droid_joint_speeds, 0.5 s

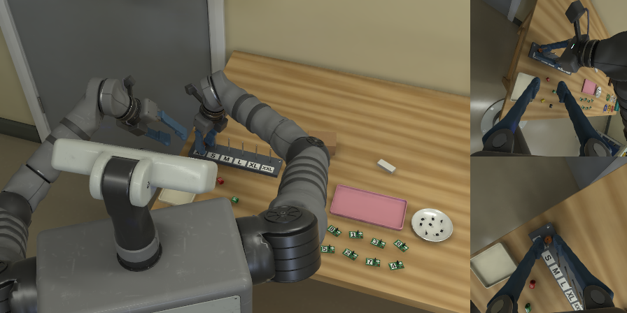R joints 60 27 -64 63 -142 89 -35, 687 -199 30, 18 15 -97, 63 -78 0, 22. L joints 58 9 -53 81 -142 92 11, 601 -110 177, 13 -59 -80, -32 -79 53, 38. Camera -547 -40 1375, 65 -13 -75, -22 -98 -2

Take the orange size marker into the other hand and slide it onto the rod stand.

[0.04, 0.09, 0.01, 0.18, 0.01, 0.06, 0.05, 0.81, 0.00, 0.00, 0.00, 0.00, 0.00, 0.00, 0.00, 0.69]
